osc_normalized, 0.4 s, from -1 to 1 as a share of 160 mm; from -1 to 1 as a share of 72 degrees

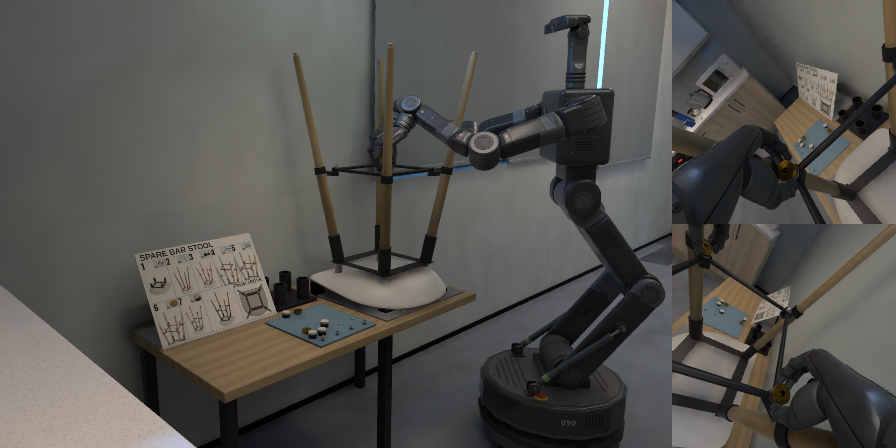R 666 -178 1046, 0 -4 -100, 81 59 -2, 25, tips 15 27 125, 24 67 126, 6 67 126, -10 40 65, -21 39 59. L 633 165 1047, -1 3 -100, -74 -67 -2, 25, tips 15 -27 124, 23 -68 125, 6 -67 125, -10 -40 65, -21 -39 59. Base. Camera 554 2115 1266, 12 -97 -21, -99 -13 0

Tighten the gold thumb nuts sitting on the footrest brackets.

[-0.004, 0.004, 0.000, -0.002, -0.017, -0.584, 0.82, 0.003, 0.033, -0.006, -0.003, -0.020, -0.001, 0.000, -0.020, -0.009, 0.001, 0.003, -0.007, -0.002, 0.002, -0.006, -0.005, 0.004, 0.000, -0.006, 0.021, -0.588, 0.86, 0.011, -0.096, -0.030, -0.006, 0.042, -0.012, 0.000, 0.030, -0.019, 0.000, 0.001, -0.022, -0.002, 0.000, -0.014, 0.000, 0.000, 0.000]
